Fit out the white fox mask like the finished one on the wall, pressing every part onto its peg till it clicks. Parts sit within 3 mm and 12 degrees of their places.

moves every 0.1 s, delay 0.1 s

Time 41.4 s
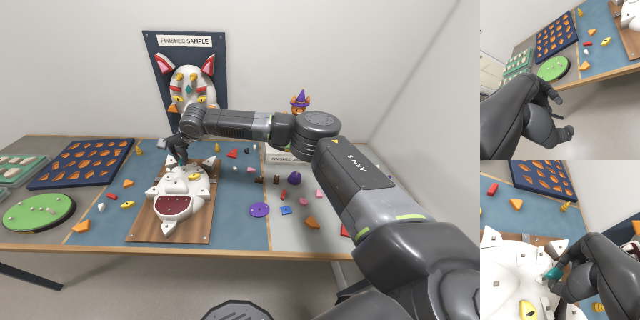C542 R445608366500600501418499557008t516530624i516561625m507545563r490543555l478542551e542556333 L377580254500600500535500406024t515480624i515426625m506456574r490460566l479461559e388547154

R501511501
R501507500e498500500
R501504500
R501504500
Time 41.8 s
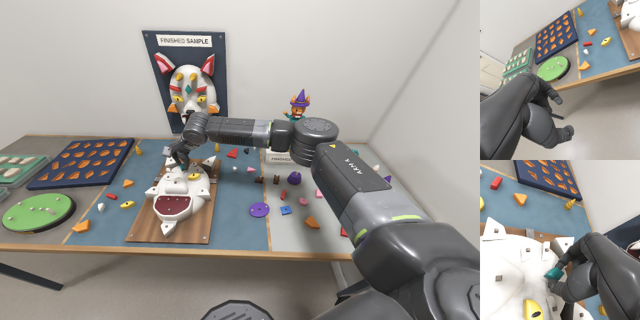C542 R445614366499600502417499556008t516530624i516561625m507545563r490543555l478542551e542559332 L377580254500600500535500406024t515480624i515426625m506456574r490460566l479461559e387547154

R501505500
R501505500
hold
R501501500
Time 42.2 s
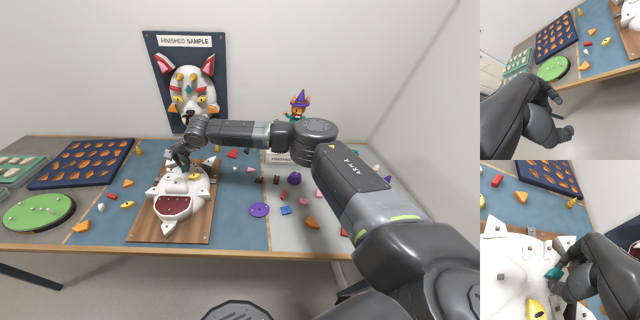C542 R445616366499600502417498556008t516530624i516561625m507545563r490543555l478542551e542560332 L377580254500600500535500406024t515480624i515426625m506456574r490460566l479461559e388547154

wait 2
R501500500t500505499i500495499
R501499500t501500500i500500501
Rt500499500i500501500
R501499501t500498500i500501499
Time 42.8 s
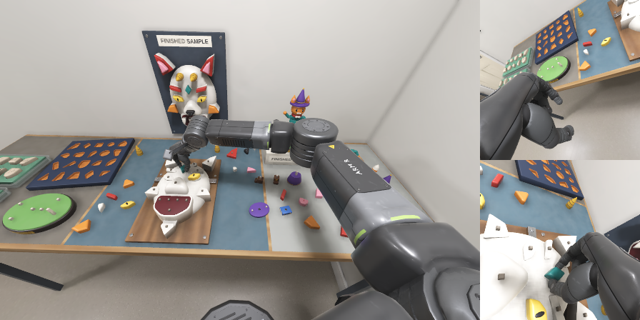C542 R445616366499600502417498556010t516529624i515563626m507545563r490543555l478542551e542560333 L377580254500600500535500406024t515480624i515426625m506456574r490460566l479461559e387547154

Rt500498500i500502499
Rt500497500i500503500
Rt500495500i500506500m500499504r500498504l500499503
Rt500497500
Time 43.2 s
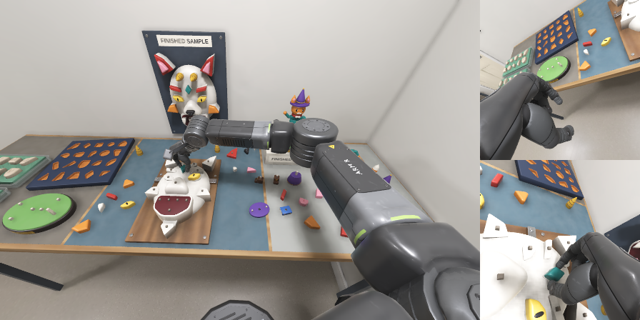C542 R445616366499600502417499556014t516527624i515565625m507545563r490543555l478542551e542560332 L377580254500600500535500406024t515480624i515426625m506456574r490460566l479461559e388547154

Rt499498500m500500507r500498507l501498506
R501498500t499500500m500500506r500500504l501499503
R501495500m500500506r500500503
R501490500t500503500i500498500m500500505r500499504l501499504
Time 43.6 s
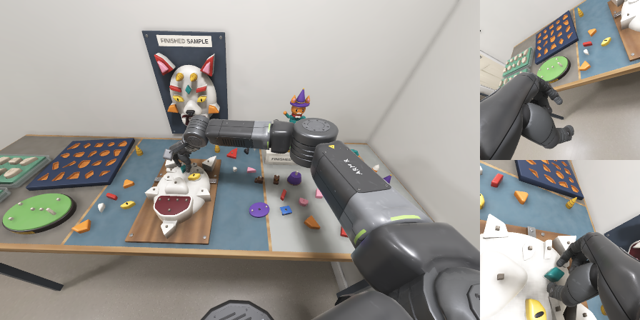C542 R445615366499600502417499556018t515524624i515570625m507544571r490541562l478540556e542560332 L377580254500600500535500406024t515480624i515426625m506456574r490460566l479461559e388547154

R501488500499500500500t500505500i500496500
R501488500
R501492500499500499500t500504500i500496500
Rt500504500i500496500
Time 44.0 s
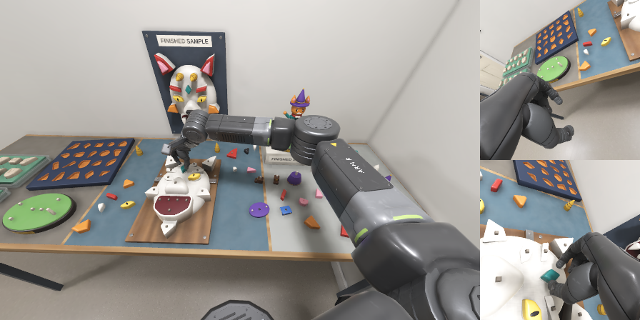C542 R445611366499600501417499556012t515528624i515566625m507544574r490540566l479539560e542558333 L377580254500600500535500406024t515480624i515426625m506456574r490460566l479461559e388547154

R500499500i500496500
Rt499504500i500495500
R501501500t499504500i500495500
R501502501t500504500i501495500
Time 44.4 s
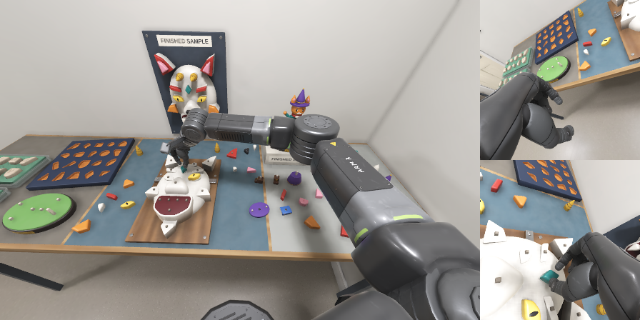C542 R445611366500600501417500556005t515533624i516561625m507544575r490540566l479539560e542558333 L377580254500600500535500406024t515480624i515426625m506456574r490460566l479461559e388547154

R501503501t500504500i500495500
R501503500t500504500i500495500
R501505499t500504500i500495500
R501507500t500504500i501495500
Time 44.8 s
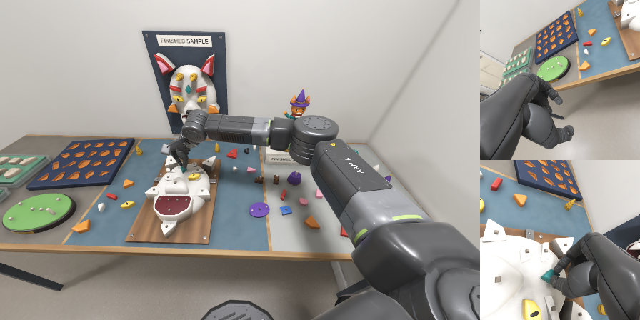C542 R445612366500600501417500556000t515537624i516555626m507544575r490540566l479539560e542558333 L377580254500600500535500406024t515480624i515426625m506456574r490460566l479461559e388547154

R501509500t500505500
R501512500t500502499
R502515500t501507497i501493497m500500498r500500499l500500498
R502518501t501507497i501492497m500500497r500500497l500500497
